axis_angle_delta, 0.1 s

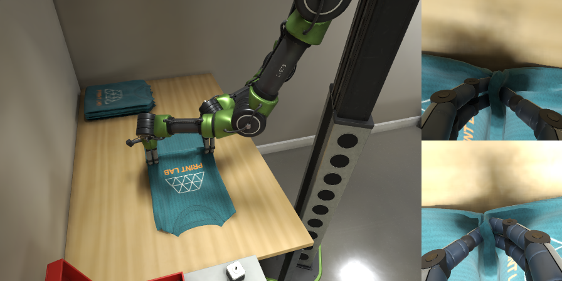R 376 71 892, -3 5 -100, -51 86 6, 2, tips 0 -15 145, 12 4 146, -12 5 147. L 572 185 891, 0 -1 -100, 51 -86 1, 3, tips 0 15 144, 12 -5 146, -12 -4 146. Base. Camera 149 972 1716, 18 -75 -64, -97 -24 1

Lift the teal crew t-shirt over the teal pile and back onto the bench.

right position: 0.0 0.0 2.3; rotation: 0.59 0.42 0.69 2.2; gripper: 0.0; thumb: 0.0 3.4 -2.0; index: 0.0 -2.5 -1.5; middle: 0.0 -2.7 -1.6
left position: 0.0 0.0 2.4; rotation: -0.24 0.97 -0.03 0.1; gripper: 0.0; thumb: 0.0 -3.1 -1.8; index: 0.0 2.5 -1.5; middle: 0.0 2.5 -1.5
base: 0.0 0.0 0.0
